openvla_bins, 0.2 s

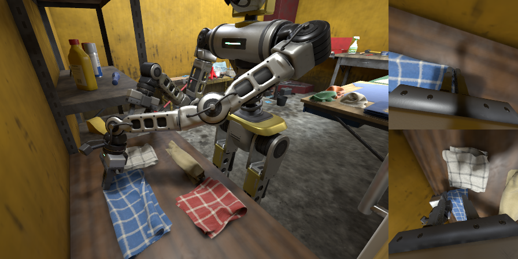R -218 -15 682, -29 96 1, 77 22 60, 41. L -289 180 604, -29 93 20, -58 -34 74, 8. Base. Camera 1269, -2 -89 -46

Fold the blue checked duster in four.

128 128 128 128 128 128 95 128 128 128 128 128 128 18 128 128 128
